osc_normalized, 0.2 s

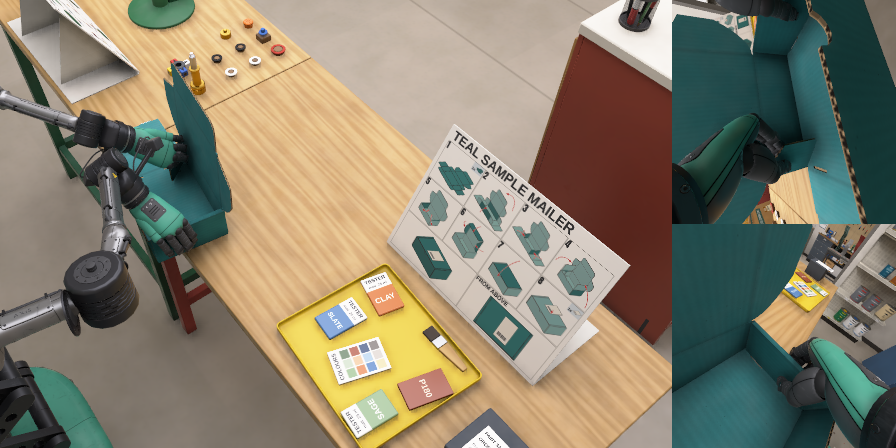R 567 -83 856, 20 3 -98, 22 -98 1, 4, tips 16 46 120, 20 68 126, 3 62 125, -12 58 122, -27 60 109. L 663 107 874, 58 35 -74, -46 88 5, 0, tips 9 -36 124, 19 -49 125, 5 -48 124, -12 -45 121, -27 -48 109. Base. Camera 273 -984 2048, 38 48 -79, 79 -61 0

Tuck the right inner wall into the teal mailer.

[0.042, -0.082, 0.000, 0.002, -0.005, 0.063, 1.00, -0.006, -0.005, -0.002, -0.001, -0.006, -0.005, 0.000, 0.000, 0.000, 0.000, 0.000, 0.000, 0.000, 0.000, 0.000, -0.009, -0.063, 0.001, 0.002, 0.005, 0.055, 1.00, 0.000, 0.000, 0.000, 0.000, 0.000, 0.000, 0.000, 0.000, 0.000, 0.000, 0.000, 0.000, 0.000, 0.000, 0.000, 0.000, -0.001, -0.001]
